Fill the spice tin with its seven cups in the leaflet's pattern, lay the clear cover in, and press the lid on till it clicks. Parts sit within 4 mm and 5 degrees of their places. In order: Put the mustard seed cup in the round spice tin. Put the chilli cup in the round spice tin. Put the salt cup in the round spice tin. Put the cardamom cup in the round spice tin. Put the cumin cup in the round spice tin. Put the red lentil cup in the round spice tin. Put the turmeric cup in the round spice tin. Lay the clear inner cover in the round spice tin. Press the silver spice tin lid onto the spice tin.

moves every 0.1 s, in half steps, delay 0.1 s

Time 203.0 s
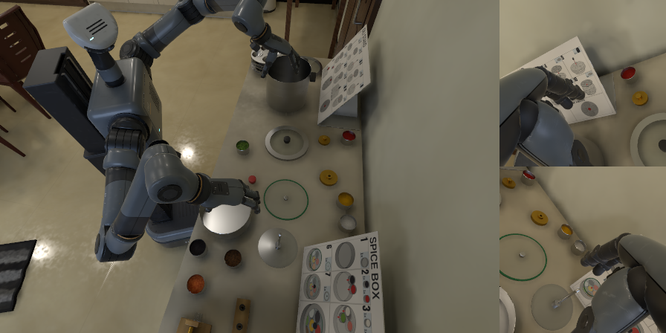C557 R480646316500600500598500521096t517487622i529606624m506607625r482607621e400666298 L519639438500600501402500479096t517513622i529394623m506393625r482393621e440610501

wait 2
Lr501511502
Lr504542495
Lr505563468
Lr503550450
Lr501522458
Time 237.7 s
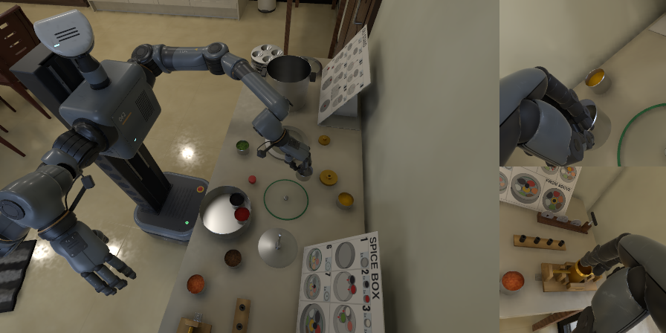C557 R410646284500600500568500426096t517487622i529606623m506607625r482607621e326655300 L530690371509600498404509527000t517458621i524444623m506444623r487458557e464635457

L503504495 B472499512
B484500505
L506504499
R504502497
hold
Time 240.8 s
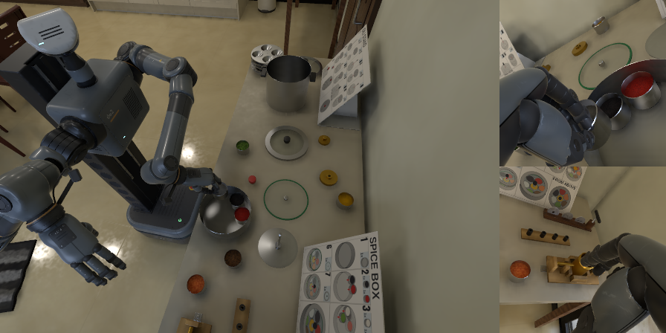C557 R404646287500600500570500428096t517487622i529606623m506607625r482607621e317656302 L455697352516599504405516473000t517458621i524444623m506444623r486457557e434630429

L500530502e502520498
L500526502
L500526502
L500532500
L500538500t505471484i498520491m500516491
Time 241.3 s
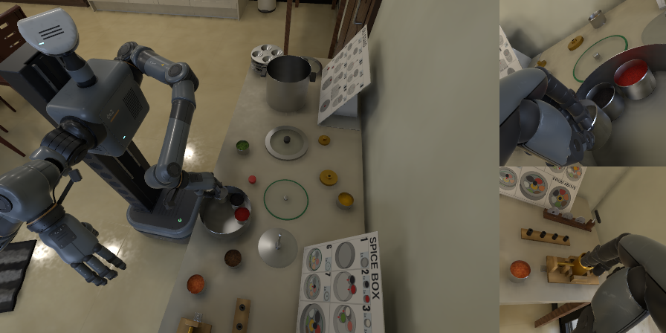C557 R404646287500600500570500428096t517487622i529606623m506607625r482607621e317656302 L455705352516599504405517473000t517458621i524444623m506444623r486457557e434635428

L500536500
L500528500t504478490i499515494m500512494
L500516502t501492497i500505498m500504498
L500506502t500499500i500499500m500499500
Lt500500499
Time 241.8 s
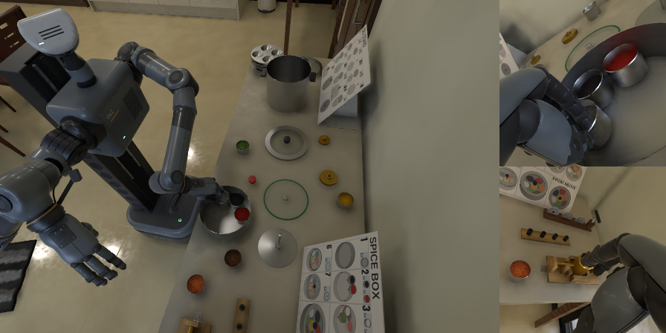C557 R404646287500600500570500428096t517487622i529606623m506607625r482607621e317656302 L455713352516599504405517473000t518460621i524444624m506444623r486457557e434639427

Lt500501500i500499500m500499500
Lt500501499i500499499m500499499
hold
Lm500499500
L498502500i500499500
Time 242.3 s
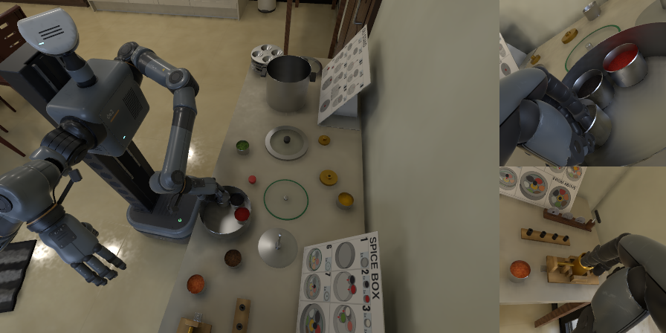C557 R404646287500600500570500428096t517487622i529606623m506607625r482607621e317656302 L455713352516599504405517473003t518461621i525441623m506441623r486457557e434639427

Lt499504502i500498501m500498501r500503510
Lt500499501i500501500m500501500r500502507
L498498500t500493499i500505499m500504499r500500502
L498482500t499507502i500498501m500498501r500500503
L500462502t499513503i501494502m500494502
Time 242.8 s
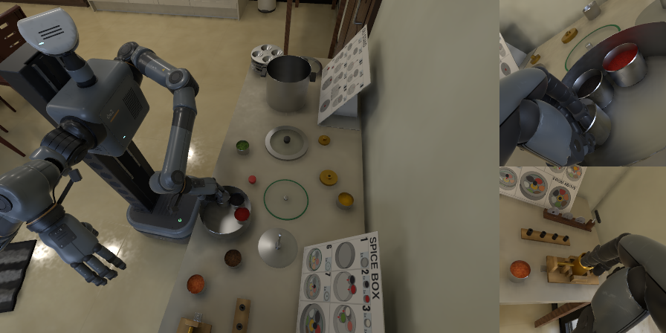C557 R404646287500600500570500428096t517487622i529606623m506607625r482607621e317656302 L455713352516599504405516473002t518460621i525441624m506441623r487459563e434639427

L503446508500502500500t499514502i501493501m500493501
L506440515500504500500t500505501i500497500m500497501
L517452534500510502500
L526468553501516504500t500498500i500501500m500501500
L537484571501522506500
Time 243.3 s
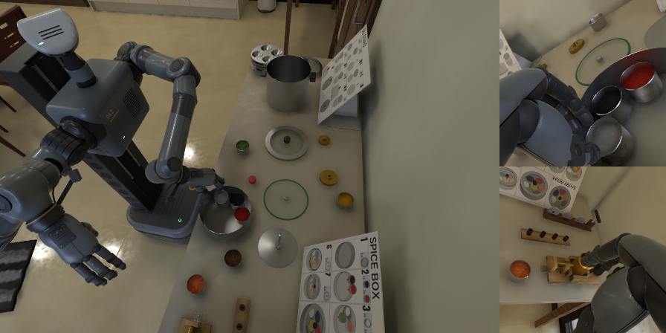C557 R404646287500600500570500428096t517487622i529606623m506607625r482607621e317656302 L457701356516599504404516477020t517472624i525435625m506435625r487460566e437631433

L543494584501526508500
L547500592501528508500e539488621
L545502592501528508500
L545502592501528508500
L546500590501528506500
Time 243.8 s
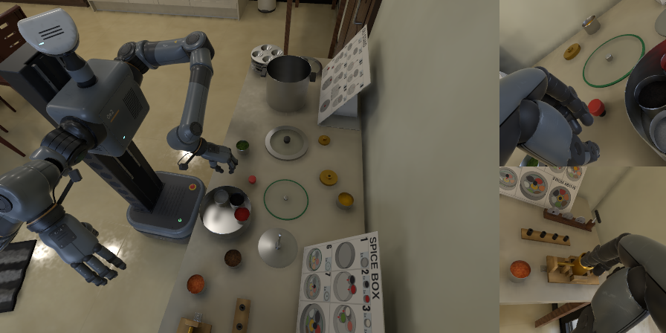C557 R404646287500600500570500429096t517487622i529606623m506607625r482607621e317656302 L468699378510599501401510501018t517471624i525436625m506436625r487460566e448626463

L546500590501530506500
L544502590501530508500
L544502588501528508500
L543504582501526508500
L537512567501522506500
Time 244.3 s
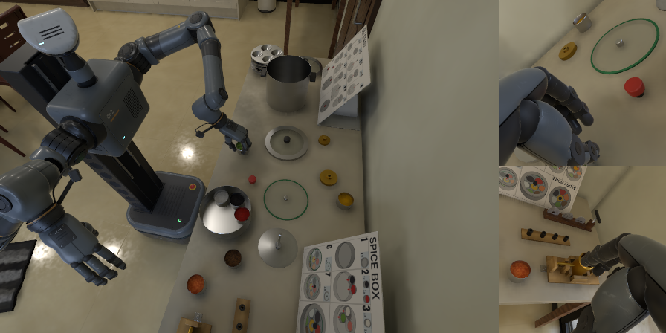C557 R404646287500600500570500429096t517487622i529606623m506607625r482607621e317656302 L480699402504600500404504528018t517471624i525436625m506436625r487460566e445625495

L526520553501516504500
L517528532500510502500
L509532517
L503522508
L502506502500500500500
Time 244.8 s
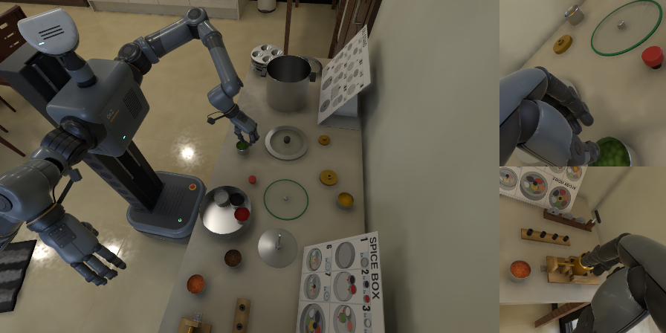C557 R404646287500600500570500428096t517487622i529606623m506607625r482607621e317656302 L486705414501600500409501541018t517471624i525436625m506436625r487460566e441628507

hold
L500500500
L500502500
L502516500
L504530497
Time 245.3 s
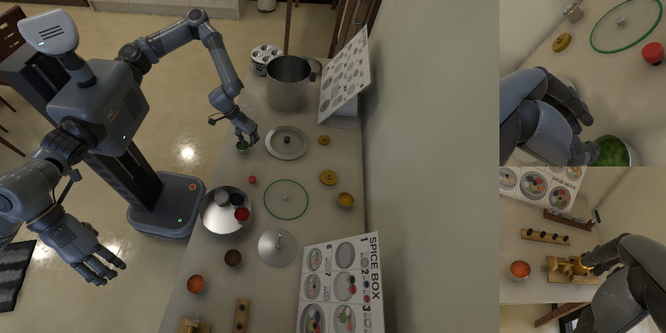C557 R404646287500600500570500428096t517487622i529606623m506607625r482607621e317656302 L486706414501600500409501541018t517471624i525436625m506436625r487460566e441629507

L504534497
L502528500t500497500i500503500m500503500
L500522500t501493498i500504499m500503499
L498514500t500497500i500502500m500502500
L500510500
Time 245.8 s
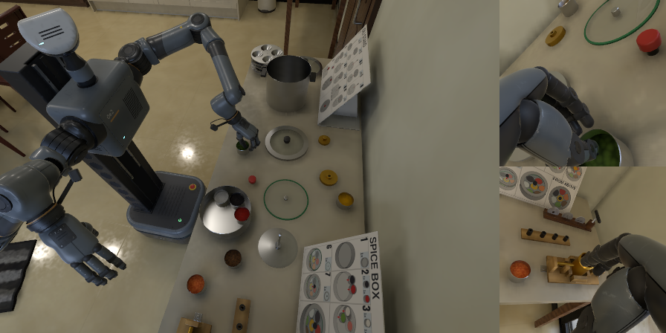C557 R404646287500600500570500428096t517487622i529606623m506607625r482607621e317656302 L487713414501600500409500541012t517467623i525439624m506439624r487460566e442632505

hold
Lt500499500i500503500m500503500
Lt501495500i499506500m500505500
Lt501495500m500505500
L500510502500500500500t501494500i499506500m500505500
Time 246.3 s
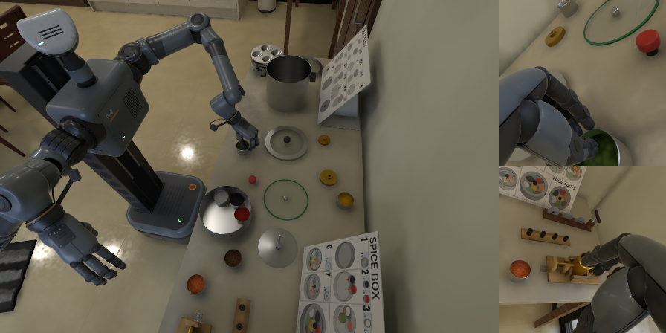C557 R404646287500600500570500428096t517487622i529606623m506607625r482607621e317656302 L487713414500600500409500541007t516466624i524442625m506442625r487460566e443632505

L502510502t501493500i499506500m500505500
Lt501492499i500502499m500501499
Lt502490496i499506497m500504497
Lt503476489i499513494m500511494r500500498
Lt506465480i498520490m500517490r500500497
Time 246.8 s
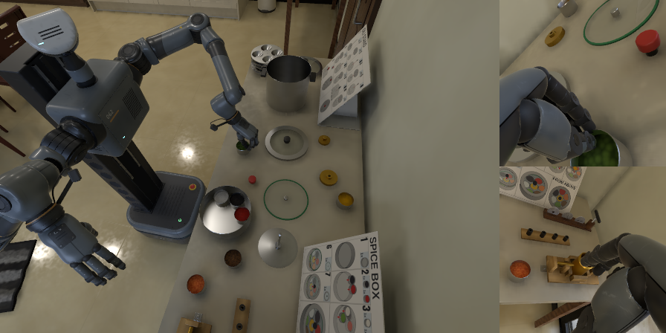C557 R404646287500600500570500428096t517487622i529606623m506607625r482607621e317656302 L487714414500600500409500541000t517459623i524446625m506446624r487460566e443632505

Lt506465479i498522489m500518489r500500497
Lr500500497
Lt506466480m500517490r500500497
Lr500500497
Lr500500497
